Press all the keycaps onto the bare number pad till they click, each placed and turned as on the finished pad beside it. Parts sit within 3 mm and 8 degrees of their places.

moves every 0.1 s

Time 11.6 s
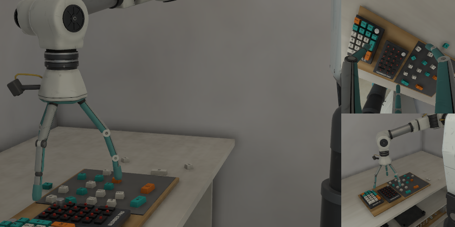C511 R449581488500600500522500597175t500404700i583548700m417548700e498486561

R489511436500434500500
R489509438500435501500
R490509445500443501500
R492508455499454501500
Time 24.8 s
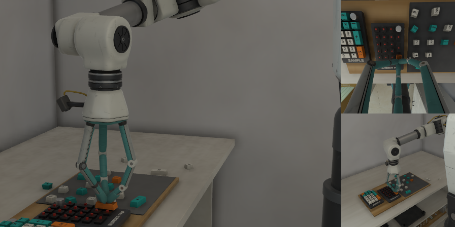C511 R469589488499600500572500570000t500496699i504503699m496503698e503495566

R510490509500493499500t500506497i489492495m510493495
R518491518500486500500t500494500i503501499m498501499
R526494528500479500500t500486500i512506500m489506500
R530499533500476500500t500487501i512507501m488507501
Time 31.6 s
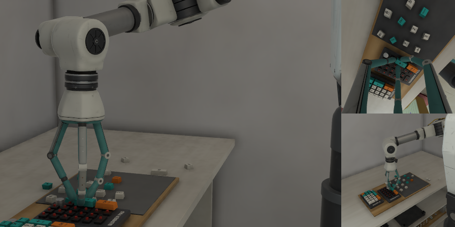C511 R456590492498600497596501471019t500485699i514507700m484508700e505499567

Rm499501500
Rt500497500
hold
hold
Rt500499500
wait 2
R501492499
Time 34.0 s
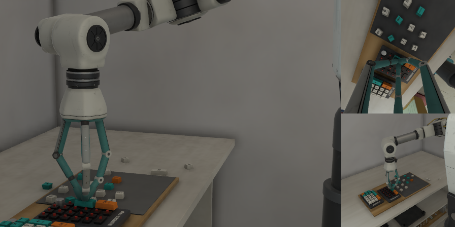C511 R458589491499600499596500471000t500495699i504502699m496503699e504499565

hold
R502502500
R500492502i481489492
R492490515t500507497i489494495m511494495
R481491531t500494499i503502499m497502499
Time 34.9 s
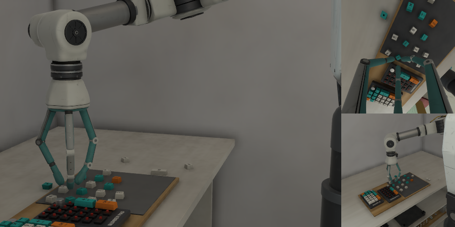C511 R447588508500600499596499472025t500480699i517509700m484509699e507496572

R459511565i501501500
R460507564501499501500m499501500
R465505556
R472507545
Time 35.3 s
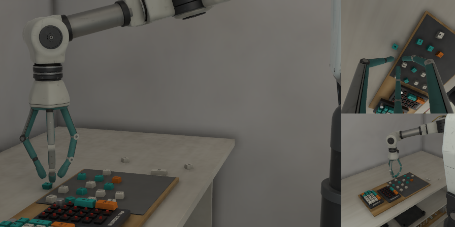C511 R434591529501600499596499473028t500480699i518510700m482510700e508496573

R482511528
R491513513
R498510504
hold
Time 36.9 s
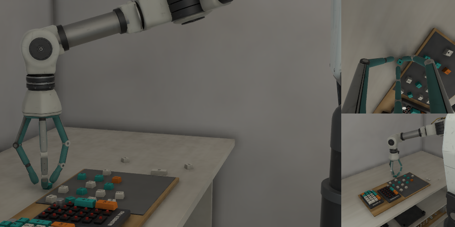C511 R428598536500600499597500475028t500480699i518510700m482510700e507498570

R501504499
R501502499
hold
hold
Rt500505500i495497500m504497500
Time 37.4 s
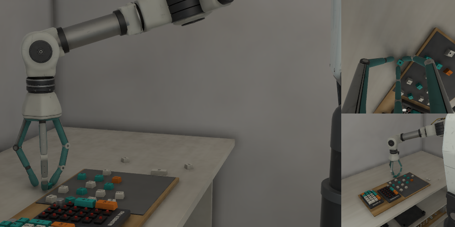C511 R428599536500600499597500475028t500480699i518510700m482510700e507499570

R501499499
Rt500505500m504497500
Rt500502499i497498499m503499499
Rt500504498i493497497m507497497
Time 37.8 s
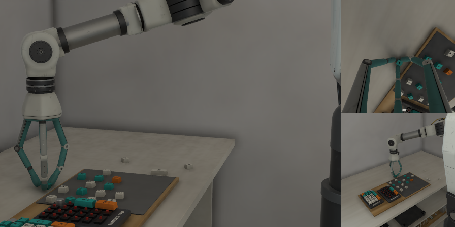C511 R428599536500600499597500475018t500485699i514507700m485508700e507499570

hold
Rt500504499i492497498m508497498
hold
hold
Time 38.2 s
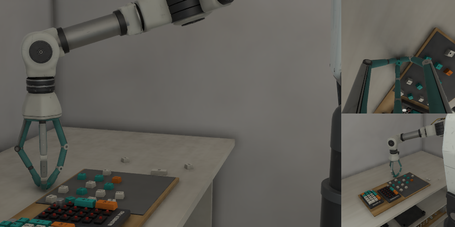C511 R428599536500600499597500475014t500489698i513506699m486506699e507499570

hold
hold
R501482499
R500468498502501501500
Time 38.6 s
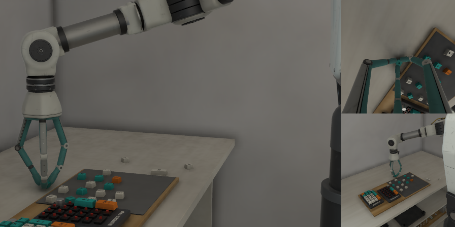C511 R429597536500600500597500475013t500489698i513506699m486506699e507499570

R498465497507508505500
R497475496514516509500
R496488495521524515500
R493495493525528520500
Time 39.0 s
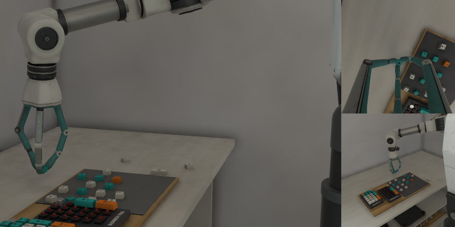C511 R427589537491598516590515459013t500489698i513506699m486506699e506493572

R492499492527530526500
R491501492527531530500
R491502493526530534500
R490503493524528535500
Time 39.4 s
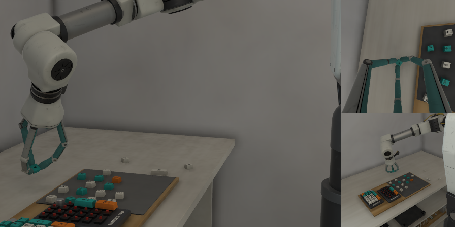C511 R423589537472582549562555444013t500489698i513505699m486506699e500492562

R491507494520523533500
R493513495515517528500
R497520497509511518500
R499525498
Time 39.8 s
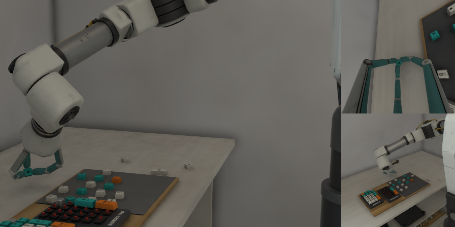C511 R420593537463564567533577445013t500489698i513505699m486506699e495499549

R500521499e499513486
R501515499e498505491
R501507498500500501500e496498493
R502503497e496495495
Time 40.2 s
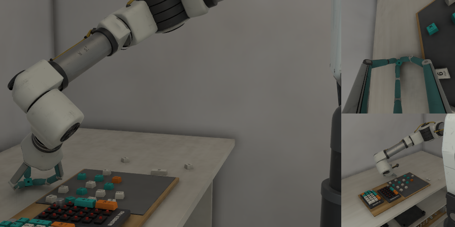C511 R420598537462563568531578445013t500489698i513505699m486506699e494502545

R503501496
R503500495
R504500494
R503500495t500501500i494499498m506499498
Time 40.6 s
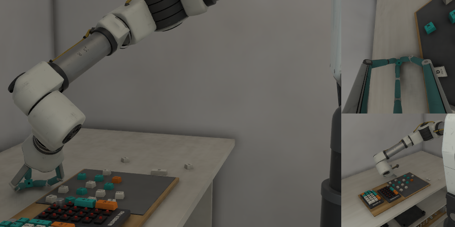C511 R420598536462563568530578445013t500489698i513505699m486506699e494501544

Rt500501500i498500499m502500499
R502500497t500499500i500501500m499500500
Rt500499500i501501500m499501500
Rt500498500i502501500m498501500
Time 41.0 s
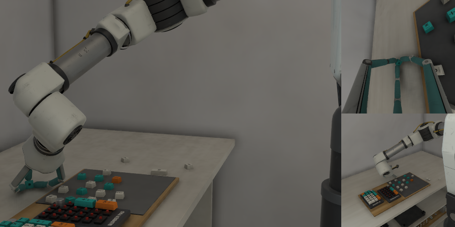C511 R421599535462563568531578445016t500488698i514506699m485506699e494501544

Rt500497500i502502500m498502500
Rt500497500i502502500m498502500
hold
R501498499
R502492496i502501500
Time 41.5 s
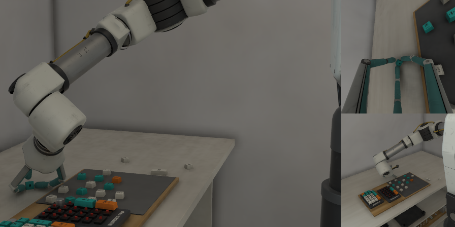C511 R421599535462563568531578445021t500485698i516507699m483507699e494501544

R504485493m499502500
R504480493t500499500i501501500m500501500
R503479495499500499500t500495501i502503500m498502500
R501483499493500496500t500490501i506505500m495504500
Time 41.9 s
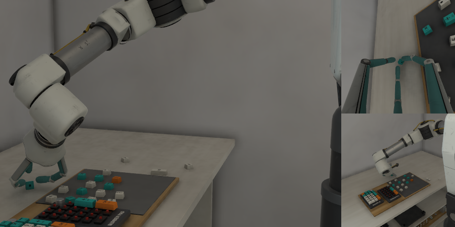C511 R422594534462563568531578445024t500484698i518509699m482509699e493499545

R499489502486500492500t500491501
R497492506478500488500
R495494508472500484500t500498500i501501500
R494495509468500482500
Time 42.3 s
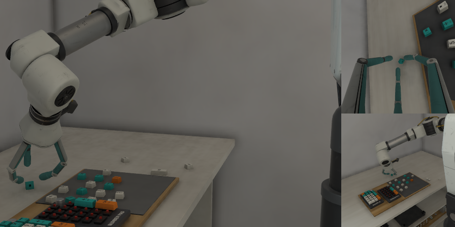C511 R422592534471579554539562431039t500475699i523513699m478512699e496495555

R494496510466500482500
R494496510466500482500
R493497510467500483500m500501500
R494497509471500486500
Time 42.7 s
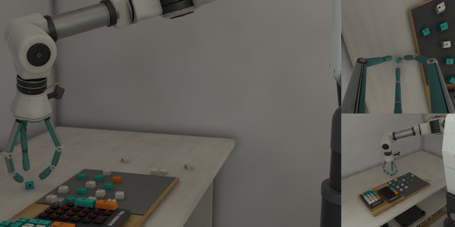C511 R421593535490597521547524415039t500474699i523513699m478513699e501495564

R496498506477500489500
R498498503485500494500
hold
hold
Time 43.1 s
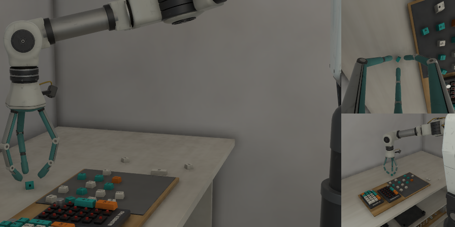C511 R420593536500600501549501413039t500474699i523513699m478513699e503498564

hold
hold
hold
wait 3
R499503503500498499500t500504500i496498500m503498500
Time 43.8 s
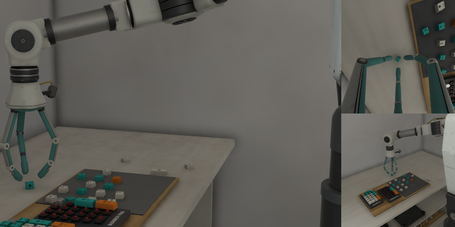C511 R420593536500600500549500413039t500474699i523513699m478513699e503498564

R498506506
R498506505501498499500t500504500i496498500m503498500
Rt500501500
Rt500505499i493496498m506496498
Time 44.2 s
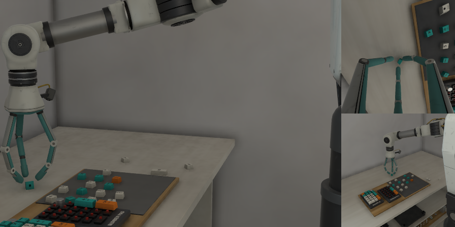C511 R419595537501600501550500414030t500478699i519511699m481511699e502499563

Rt500499500i499500500m500499500
Rt500504499i495497499m505497499
Rt500499501i503502501m498501501
R501499499t500503500i497498500m503499500
Rt500498501i503502501m498501501
hold
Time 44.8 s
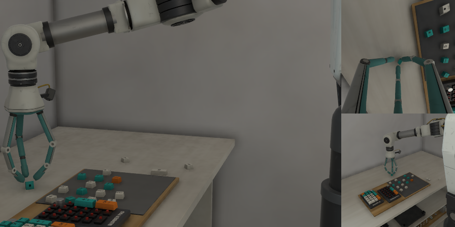C511 R419595537501600501550500414023t500481699i515509699m484509699e502499562

Rm498501501
hold
hold
R501502499499500501500
R500506499
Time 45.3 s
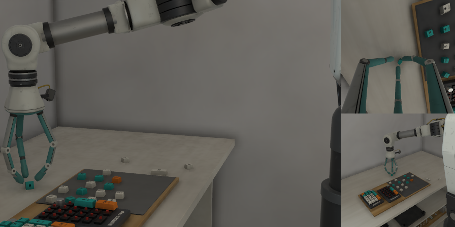C511 R419596537500600500550500414028t500480699i518510699m482510700e502499563

R500508499
R500507499
R501504498
hold
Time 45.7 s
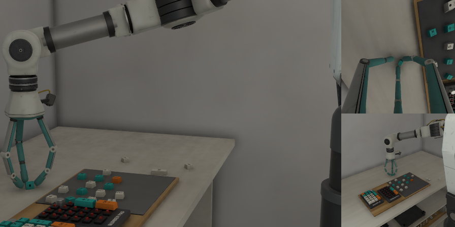C511 R419598537500600500551500414028t500480699i518510699m482510700e502501562

R502500499
Rt500503500i498499500m503499500
Rt500505500i496498500m505498500
Rm505497500
Rt500501500i499499500m501499500
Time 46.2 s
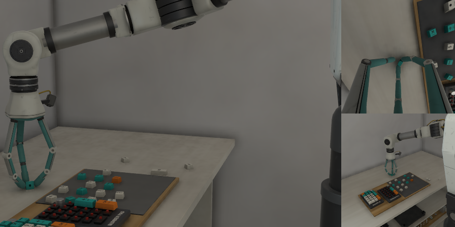C511 R419598537500600500550500414020t500484699i515509699m486508700e502501562

Rt500504499i494497498m506496498
Rt500505498i493496497m507496497
Ri493496498
Rt500503499m507498498
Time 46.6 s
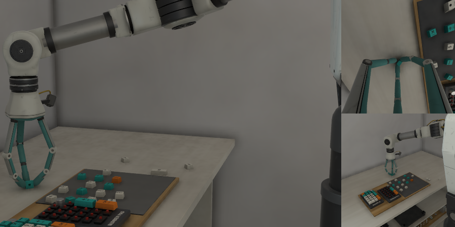C511 R419598537500600500550500414014t500489698i514506698m487505699e502501562

hold
hold
hold
R503497495510500506500t500496502i498502501m500503501
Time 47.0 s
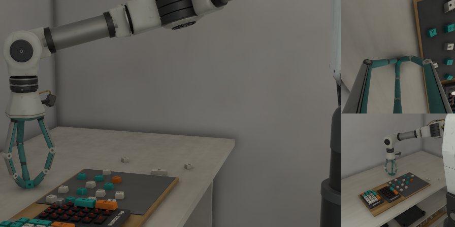C511 R419598537500600500550500414012t500490697i514506699m488505699e502501562

R505496491521500512500
R507495486530500517500i498502501m500504501
R509497485533500519500i497501500
R508499485534500520500t500499500
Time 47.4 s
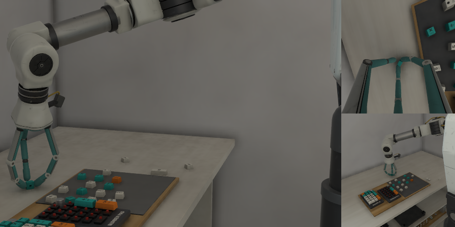C511 R420597536483594530547535419018t500486699i514508700m486509700e501497563

R508501485534500520500i497500499
R507503486534500520500m502500499
R506504487532500519500t500497500i500501499m500501499
R504502490523500514500t500494500i503504499m497503499
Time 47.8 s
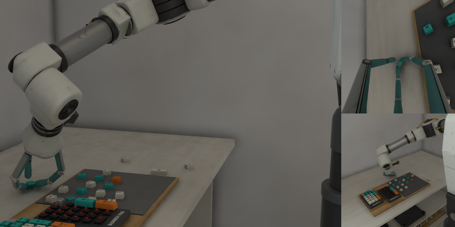C511 R421597534465571561536570439020t500484699i514508700m486509699e495498551

Ri504504499m496503499
hold
R501498499502500501500i502500500m498500500
R501493500
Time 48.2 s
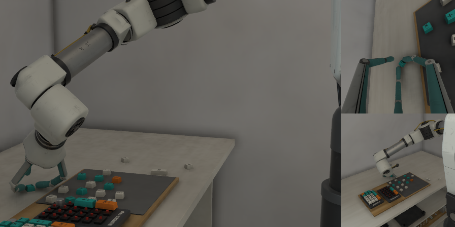C511 R421597534461565566533576444029t500480699i517511699m482511699e494499546

R501487499499500500500t500496500i504501501m497501501
R501485500493500496500t500494500i505502500m495502500
R500488501486500492500i505502500m496502500
R499492503479500487500
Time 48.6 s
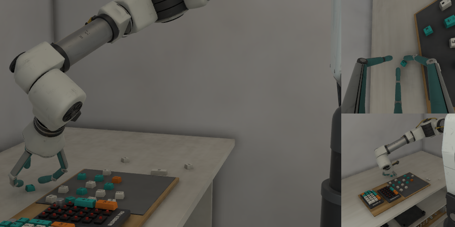C511 R422594534465572560536570438039t500474699i522513699m478513699e494497550

R498493503473500484500
R498493503469500482500
R498493504467500482500
R497494504467500482500
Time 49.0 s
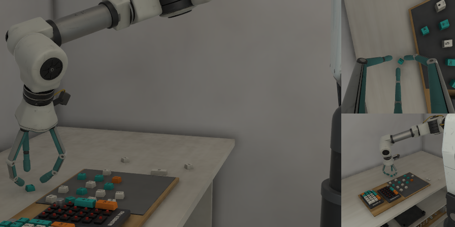C511 R422594533482593533547537420040t500474699i523513699m477513699e499494561

R497495505468500483500
R497496504472500485500
R498497502477500489500
R499498501486500493500
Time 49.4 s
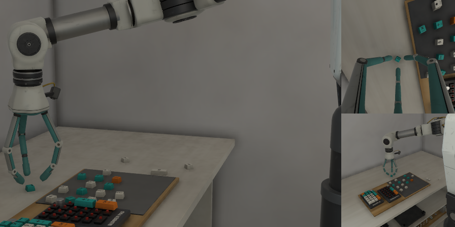C511 R422593533498600503550504414040t500474699i523513699m477513699e503498565

hold
hold
R501498498499500500500
hold
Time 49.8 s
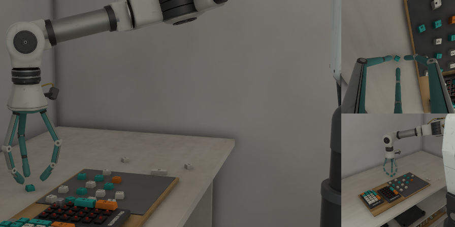C511 R422593532500600499550500414040t500474699i523513699m477513699e503499565

hold
hold
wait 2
R500494500501490500500t500505500i496498500m504498500
R500489500501479500500
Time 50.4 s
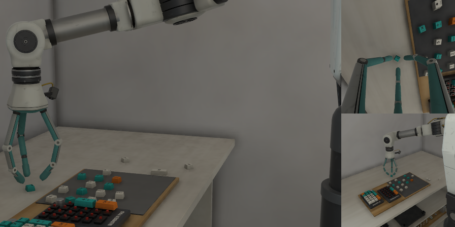C511 R422593532500600499554500416035t500476699i521512699m479512699e503499565

R499489501501468500500t500505500i496498500
R500493501501463500500t500501500i500499500m500500501
R500500501501465500500t500504499i495497499m505497499
R500505500501470500500t500502500i499499500m501499500
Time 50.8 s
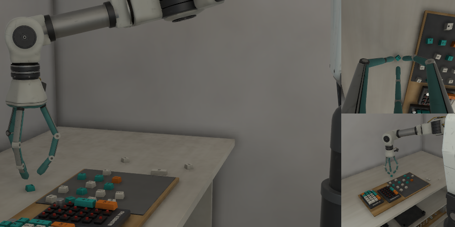C511 R422591533500600500581500442026t500481699i517510699m483510699e503497565

R500510499501480500500t500502500i497498500m504498499
R501513499t500505499i494497498m506497498
R501510499500496500500t500499500i500500501m500500501
R501505499i501501501m498501501
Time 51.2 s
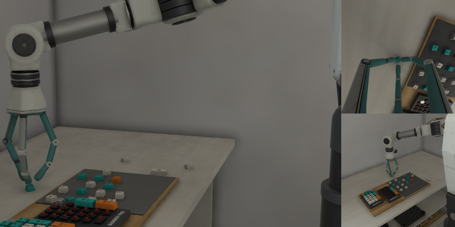C511 R422595533500600501588500453021t500483699i515508699m486508699e502499564

Rt500497501
hold
R501499499
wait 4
R501503499500501500500
R501507499500502500500
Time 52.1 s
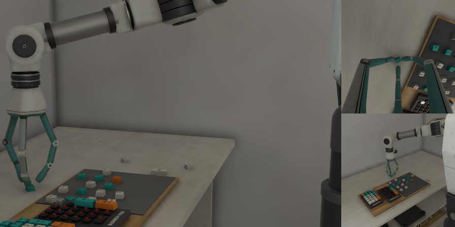C511 R422596533500600500588500453025t500481699i516509700m483510699e502499564

R501509498
R501507498500502500500
hold
hold
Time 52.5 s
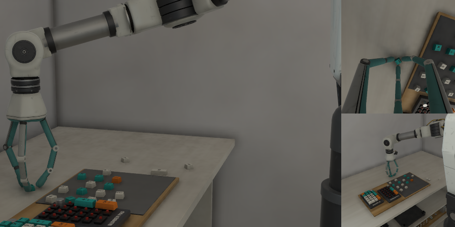C511 R422598533500600500587500451025t500481699i516509700m483510699e502500563

hold
Rt500503500i497498500m502499500
Rt500505500i495497500m504497500
hold
Rt500504500m504498500
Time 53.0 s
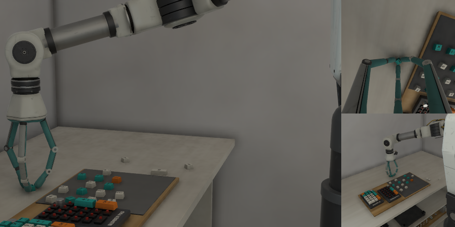C511 R422599533500600500587500451017t500485699i512507700m486508700e502501563

Rt500504499i495497498m505497498
Rt500505498i493496497m507496497
Rt500506498i492495497m508495497
Ri493496498m507495498
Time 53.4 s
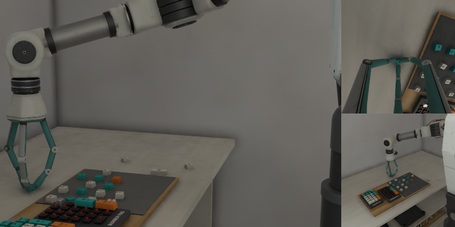C511 R422599533500600500587500451014t500486699i511506699m488508699e502501563

Rt500504499i495498499m505496499
Ri496498499
Rm505496498
hold
